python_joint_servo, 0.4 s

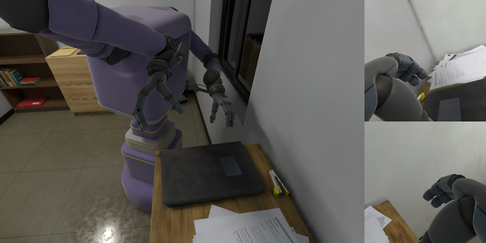R joints -18 122 22 144 -109 110 23, 370 -450 315, 58 -38 -72, -52 -85 3, 83, tips 17 -11 104, 26 92 107, 7 92 107. L joints 58 2 -76 90 13 -42 61, 472 -200 144, 12 -53 -84, -73 52 -44, 83, tips 17 11 104, 26 -92 107, 7 -92 107. Torso joints 310. Camera 551 -752 569, -31 73 -61, 93 38 -3
right.servo_j([-0.317, 2.122, 0.384, 2.517, -1.908, 1.928, 0.396])
right.gripper.move(0.083)
right.move_thumb(0.017, -0.011, 0.104)
right.move_index(0.026, 0.092, 0.107)
right.move_middle(0.007, 0.092, 0.107)
left.servo_j([1.010, 0.030, -1.329, 1.573, 0.229, -0.729, 1.063])
left.gripper.move(0.083)
left.move_thumb(0.017, 0.011, 0.104)
left.move_index(0.026, -0.092, 0.107)
left.move_middle(0.007, -0.092, 0.107)
torso.move(0.310)

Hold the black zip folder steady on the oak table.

right.servo_j([-0.317, 2.123, 0.385, 2.518, -1.907, 1.928, 0.396])
left.servo_j([1.079, -0.115, -1.468, 1.322, 0.243, -0.652, 0.906])
